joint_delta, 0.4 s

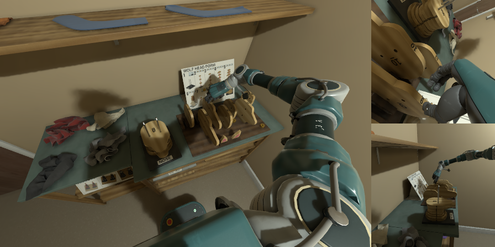R joints 83 62 -103 61 142 -59 -120, 604 -381 196, 40 1 -92, -2 100 0, 28, tips 15 26 124, 24 68 125, 6 68 125, -10 40 66, -21 39 60. Torso joints 812. Base. Head -20 53. Camera 121 -35 725, 56 -20 -80, -34 -94 -1

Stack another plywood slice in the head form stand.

R485509505503505507490501t500500500i500499501m500500500r500500499l501500499 B500500500 E501500
